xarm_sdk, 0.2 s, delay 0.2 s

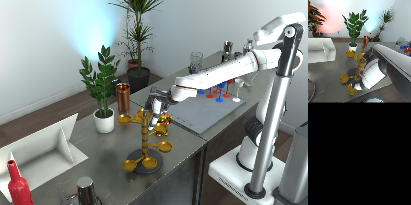R 384 391 316, 17 36 -92, 91 -42 0, 58, tips 21 14 177, 20 125 178, 9 62 105, -14 57 94, -30 55 84. Base. Camera -533 1072 1115, 67 -52 -53, -61 -79 0
arm.set_servo_cartesian([384.0, 390.9, 316.2, 179.9, -23.4, 65.0])
arm.set_gripper_position(361)
arm.move_thumb(21.4, 14.1, 176.7)
arm.move_index(19.9, 124.9, 178.0)
arm.move_middle(8.8, 61.6, 105.4)
arm.move_ring(-13.9, 57.5, 93.7)
arm.move_little(-30.2, 55.4, 84.2)
base.move(0.0, 0.0, 0.0)

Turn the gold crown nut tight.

arm.set_servo_cartesian([428.4, 377.0, 310.4, 181.3, -23.2, 64.9])
arm.set_gripper_position(342)
arm.move_thumb(21.6, 13.6, 176.7)
arm.move_index(21.3, 118.6, 177.7)
arm.move_middle(8.8, 61.6, 105.5)
arm.move_ring(-14.1, 57.8, 93.5)
arm.move_little(-30.6, 55.7, 84.2)
base.move(-0.2, 0.1, 0.0)
